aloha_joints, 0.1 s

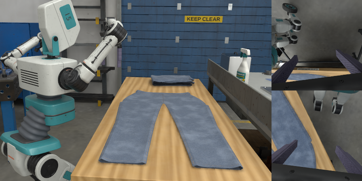R joints 142 21 -113 80 -43 98 -127, 430 -106 265, -1 0 -100, 0 100 0, 128. L joints 115 85 -85 88 122 -108 -41, 380 425 185, 10 -50 -86, 85 49 -19, 128. Torso joints 216. Base. Camera -717 -1220 517, 76 60 -26, 62 -78 1
[2.004, 1.488, -1.487, 1.539, 2.134, -1.891, -0.716, 1.00, 2.481, 0.359, -1.980, 1.403, -0.745, 1.706, -2.221, 1.00, 0.216, 0.000, 0.000, 0.000]

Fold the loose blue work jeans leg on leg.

[2.003, 1.487, -1.488, 1.539, 2.133, -1.889, -0.715, 1.00, 2.480, 0.359, -1.980, 1.402, -0.747, 1.705, -2.222, 1.00, 0.216, 0.000, 0.000, -0.008]
